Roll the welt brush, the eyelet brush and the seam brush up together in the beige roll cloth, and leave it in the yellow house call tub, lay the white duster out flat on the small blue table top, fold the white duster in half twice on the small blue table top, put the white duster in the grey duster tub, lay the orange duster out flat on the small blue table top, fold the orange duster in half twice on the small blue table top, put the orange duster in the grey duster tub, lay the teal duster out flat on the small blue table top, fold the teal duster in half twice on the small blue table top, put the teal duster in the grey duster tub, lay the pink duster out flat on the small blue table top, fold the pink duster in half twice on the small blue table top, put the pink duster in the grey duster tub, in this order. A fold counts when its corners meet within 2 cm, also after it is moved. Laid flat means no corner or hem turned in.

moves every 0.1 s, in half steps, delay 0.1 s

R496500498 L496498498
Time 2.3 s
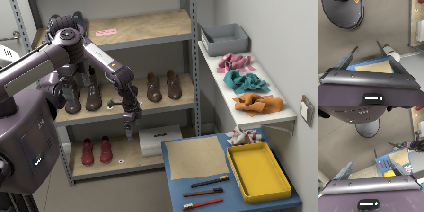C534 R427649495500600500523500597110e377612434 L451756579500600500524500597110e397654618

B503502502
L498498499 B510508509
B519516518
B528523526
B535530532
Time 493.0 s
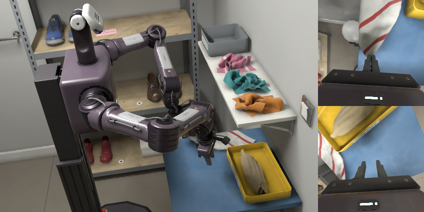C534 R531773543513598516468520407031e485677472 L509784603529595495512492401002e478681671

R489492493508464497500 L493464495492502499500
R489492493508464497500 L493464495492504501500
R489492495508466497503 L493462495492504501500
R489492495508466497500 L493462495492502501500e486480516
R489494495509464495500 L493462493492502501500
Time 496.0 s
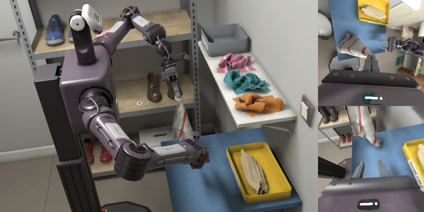C534 R512770547493566575600503507040e465683454 L503721592521582446500445417002e451666695

R494500503503492494500 L496490500498500500500
R496498502 L496494500498500500500
hold
hold
hold
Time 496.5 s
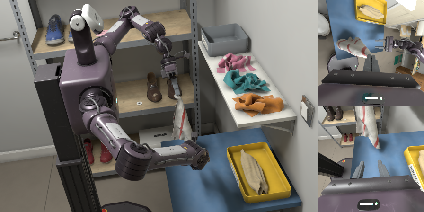C534 R512770548491565576599500512040e465683454 L503719592521581445500444417002e450666695

hold
hold
R498500500
hold
hold
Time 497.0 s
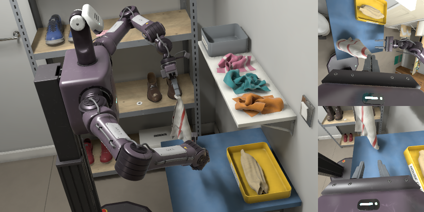C534 R512770547491565576599500512040e465683454 L503719592521581445500444417002e450666695

hold
hold
hold
hold
hold
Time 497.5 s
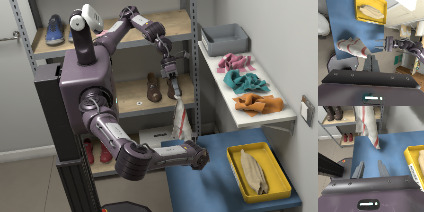C534 R512770547491565576599500512040e465683454 L503719592521581445500444417002e450666695

hold
hold
hold
hold
hold
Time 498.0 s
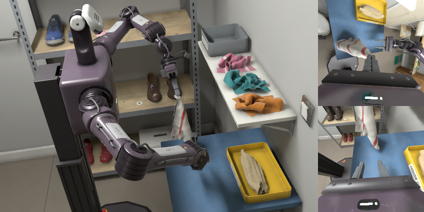C534 R512770547491565576599500512040e465683454 L503719592521581445500444417002e450666695

hold
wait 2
R500498502502500500500 L498500502498498502500
L498498502498496504500
R498498504504500500500 L500498502497492510500
R497498506506500501500 L500498502494488513500e502496496
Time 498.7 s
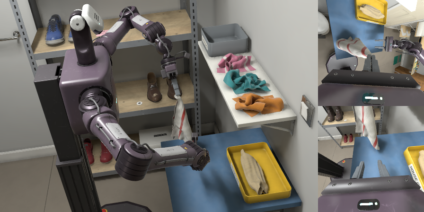C534 R512770548491564577599500512040e465684454 L503719592520581444503443418002e451666695

R499500506506500501500 L500498502494482515500
R499498506508500501500 L502496504492480519500
R499498508510500501500 L502496504491478523500
R501498508510500501500 L501496506491476523500
R499498508510500501500 L502496504489476523500
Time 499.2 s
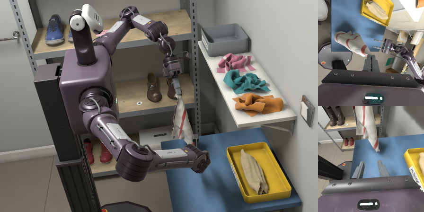C534 R512770550490557581599500512040e466685455 L504719593515580442528440425001e450667695

R501498508510500499497 L502496504489476525500
R499498510510500499500 L502496504491474525500
R499498508512500501500 L504496504491474525500
R499498508512500501500 L502496504489476525500
R501498508510500501500 L502496504489476525500
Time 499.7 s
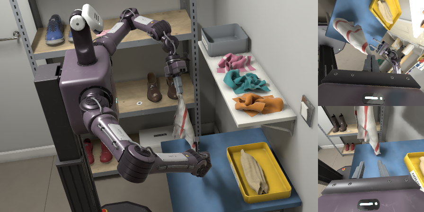C534 R513770552490549587599500512037e467688455 L505718594511578438559445441001e450670696

R499498510510500501500 L504494504491476525500
R499498508510500501500 L504494504491476525500
R499498508510500501500 L502496504491474523500
R501496508510500501500 L502496504491474523500e496504502
R501498508510500501500 L502496504489476525500
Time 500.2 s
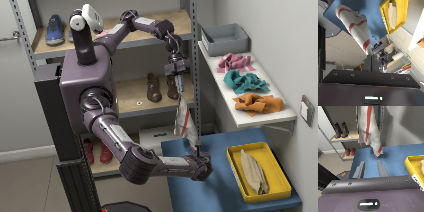C534 R513770554489540591599500512037e468690456 L506717595508574433582457463001e449672697

R499498508512500501500 L504496504489476525500
R499498508512500501500 L504496504489476525500
R501496508510500501500 L504494502491476525500
R499496508510500501500 L504494502491476525500
R499498506510500501500 L504496504491476523500
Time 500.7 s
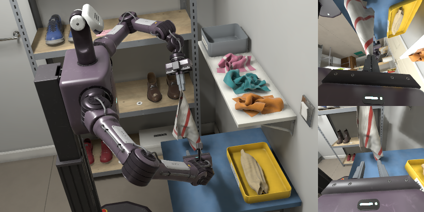C534 R514769556488530595599500512037e469694458 L508716595507569428596477487001e447675698

R501498506510500501500 L504496504491476523500
R499498508510500501497 L502496504491478521500
R499500506508502501500 L502496502492482517500
R500498504 L500496502494486513500
R498496504504500498500 L500496502497490510500
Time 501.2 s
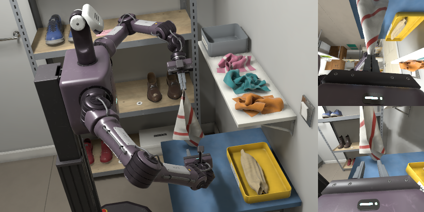C534 R514770558488522597599500512034e470697459 L509715596509565424600496508001e445677699

L500498502497494506500
hold
hold
hold
R498500500
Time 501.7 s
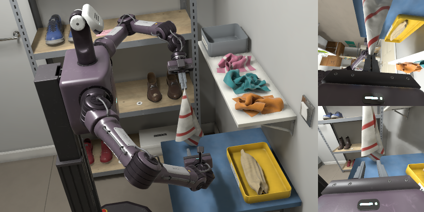C534 R514769558488520597599500512034e470698459 L510715597509564424599500512001e445678700

hold
hold
hold
hold
hold
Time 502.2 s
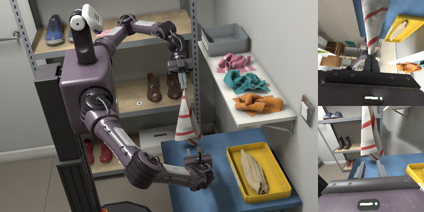C534 R514769558488520597599500512034e470698459 L510715597509564424599500512001e445678700

hold
hold
hold
hold
hold
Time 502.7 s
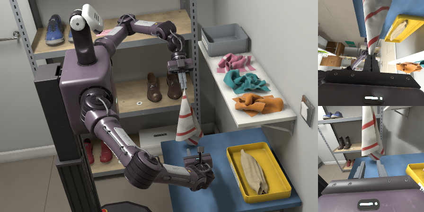C534 R514769558488521597599500512034e470698459 L510715597509564424599500512001e445678700

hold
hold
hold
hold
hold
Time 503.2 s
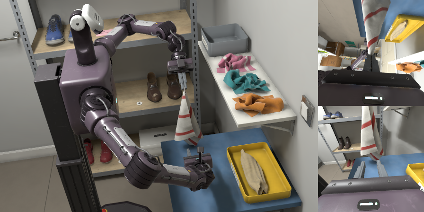C534 R514769558488521597599500512034e470698459 L510715597509564424599500512001e445678700

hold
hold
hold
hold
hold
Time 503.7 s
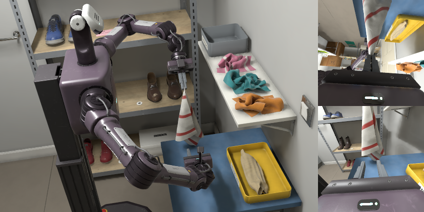C534 R514769558488521597599500512034e470698459 L510715597509564424599500512001e445678700

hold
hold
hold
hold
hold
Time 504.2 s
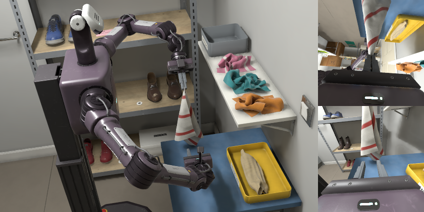C534 R514769558488521597599500512034e470698459 L510715597509564424599500512001e445678700

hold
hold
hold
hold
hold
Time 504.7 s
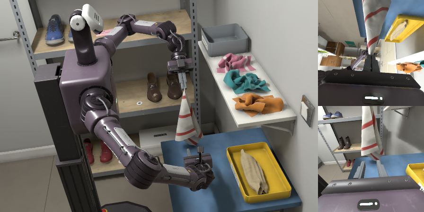C534 R514769558488521597599500512034e470698459 L510715597509564424599500512001e445678700

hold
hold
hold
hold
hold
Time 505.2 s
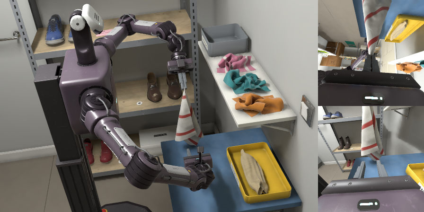C534 R514769558488521597599500512034e470698459 L510715597509564424599500512001e445678700

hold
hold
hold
L496498500502502498500
L496498500502506496500
L494498499505514493500
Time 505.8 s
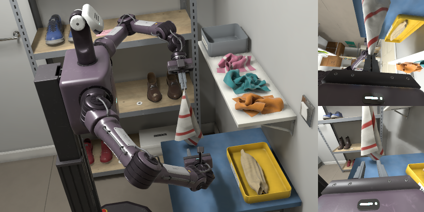C534 R514769558488521597599500512034e470698459 L509715596509565424599499510001e446677699

L494498501509520489500
L494498501512524485500e522476486
L492498501512528485500
L490498501514530484500
L492498503514530484500
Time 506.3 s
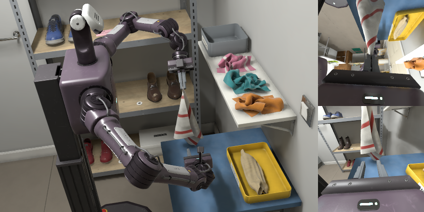C534 R514769558488520597599500512034e470698459 L508715597501571430598487488001e451672696

L494498503512530483500
L492498501510530483500
L492498501510530483500
L492498503512530483500
L492498503510532483500
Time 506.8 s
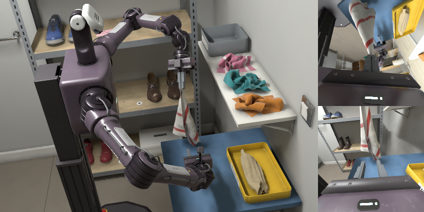C534 R514769558488520597599500512034e470698459 L507715597494579439587475458001e456666691

L494498501510532485500
L494498501508532487500e517472478
L494498503506532487500
L492498503506534487500
L492498501505534489500
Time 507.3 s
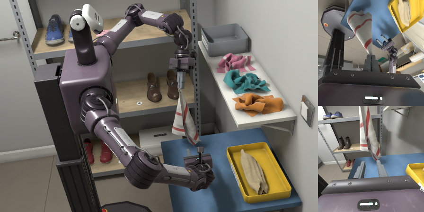C534 R514769558488520597599500512034e470698459 L506715598488585448566468432001e460659686

L494498501503534490500
L494500501503536490500
L492498503503536490500
L492500503503534490500
L494498501501534490500e507468471
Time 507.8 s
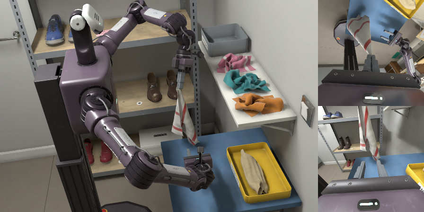C534 R514769558488520597599500512034e470698459 L504715598480588457536466413001e463654680

L494498503503536492500e504456466
L494498503503536492500
L494500501503536490500
L494500503503534490500
L495500505503534492500e504472468
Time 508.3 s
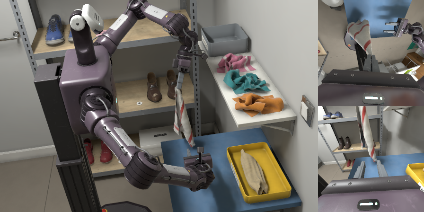C534 R514769558488520597599500512034e470698459 L503715598474591467502467406001e464645672

L496500504503530492500
L496498502501526494500
L496498504500520496500
L496498504500512496500
hold
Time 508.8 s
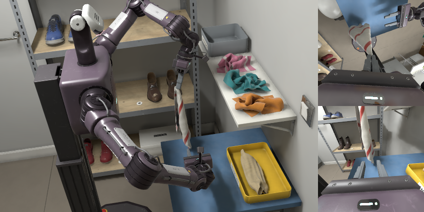C534 R514769558488520597599500512034e470698459 L503714599472593475478469408001e464640667

hold
hold
hold
hold
L496500502
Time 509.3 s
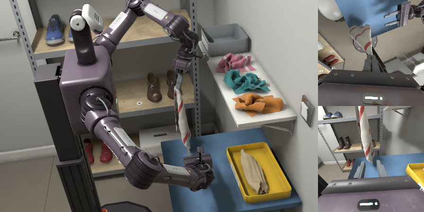C534 R514769558488520597599500512034e470698459 L503714599473593475477469408002e464640667

hold
L498500504
hold
hold
L496500502
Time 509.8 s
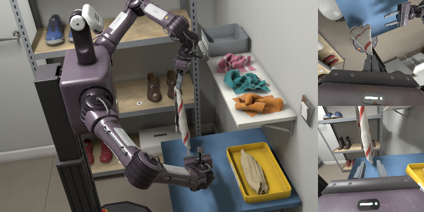C534 R514769558488520597599500512034e470698459 L503715599472593475477469408001e464640667

hold
hold
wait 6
R489498511500502500497
R479498522500504500495
R466498534500506500500
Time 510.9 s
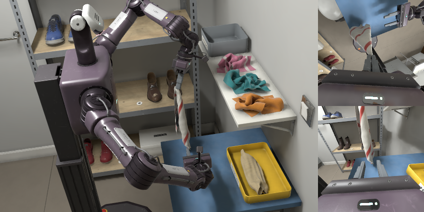C534 R512769560490520597599500510034e469698459 L503715599472593475477469408001e464640667

R456498545500510500500
R449496554500512500500
R447496560500512500495
R451498561500510502500
R459498558500508502500
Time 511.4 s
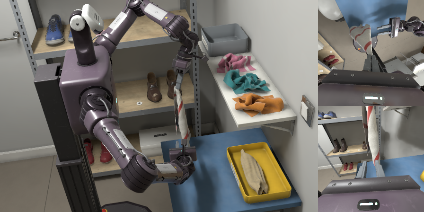C534 R500769575499520598600501501024e467701458 L503715599473593475477469408001e464640667

R472500551498506500500
R485500545498502498497
R493502539
R498506536500500500500e527512525
R500506530
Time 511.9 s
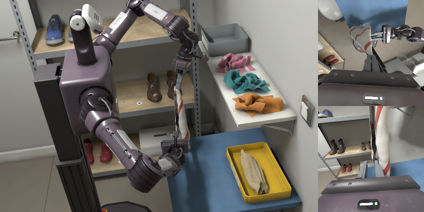C534 R496770587502521598600500498021e472705463 L503715599473593475477469408001e464640667

R502504520
R499502510
hold
hold
hold
R499502508
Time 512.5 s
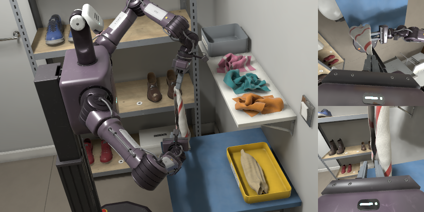C534 R496771589502521598600500498021e474707465 L503715599473593475477469408001e464640667

R500504516
R499504524
R499504528
R499504526
R500504520500502500493
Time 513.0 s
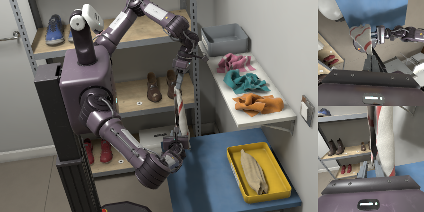C534 R497772595502521598600500498021e477710470 L503715599472593475477469408001e464640667

R501502510
R502500502500500498479
R502498500
hold
hold
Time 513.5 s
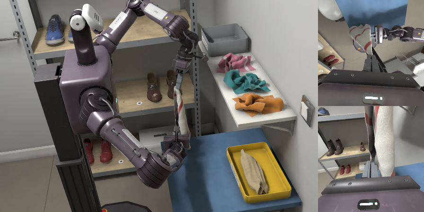C534 R497772597503521598600500497002e478710471 L503715599473593475477469408001e464640667

hold
hold
hold
hold
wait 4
R498498500 L498498500500498500500
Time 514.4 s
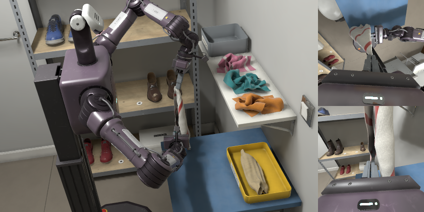C534 R497772597503521598600500498002e478710471 L503715599472593475477469408001e464640667

R498498498500498502500 L498498502500494502500
R499496494498498502500 L496500502502486502500
R499494492496496500500 L496500502502480502500
R497492492496496500500 L496500504500474502500
R497492490496496502500 L496500504500470504500
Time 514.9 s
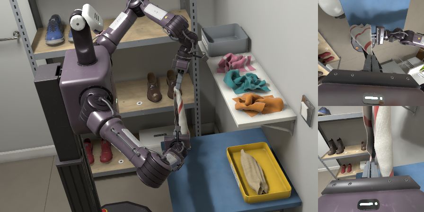C534 R497771595500523597600500500002e478708469 L503715599475593472492469405001e464643671

R499492488494496501500 L495500505502466504500
R499492488494494501500 L498500504502464504500
R497490488496494502500 L496500504500464504500
R498490486494494501500 L496502504501466506500
R498492486494496501500 L496500504501466506500
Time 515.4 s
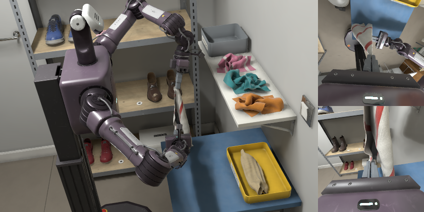C534 R498769591495528596600502505002e477703467 L502715600481592465525470408001e461648678

R500492486494496501500 L496500504501464506500e488510519
R500490486494496499500 L498502504499464506500
R498488486494494499500 L498500504499466506500
R498490486494496501500 L495502505501466506500
R500490486494496501500 L495502505501464506500
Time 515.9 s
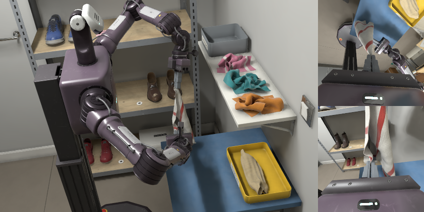C534 R498767587491534594600503508002e476699464 L502716601488591460556473421001e458652684

R500488486492496499500 L496502504499464506500
R498488486492496499500 L496500504499466506500
R500488484492498499500 L496500504499466508500
R500488482492498499500 L495502505499466508500
R500488482492498499500 L495504505497468510500
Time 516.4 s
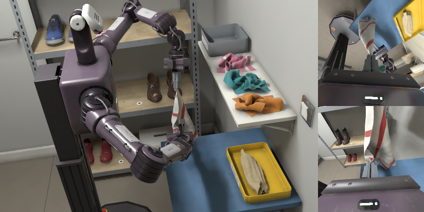C534 R498764583489540591599503511002e474694461 L501717602495590457580478445001e455657689

R500488482490498499500 L495502505497470510500
R498488482488500499500 L494504503495470511500
R498488480488500499500 L494504503494468513500e486512514
R499488478488498497500 L491504505492468513500
R499486478486498496500 L492504503490468513500
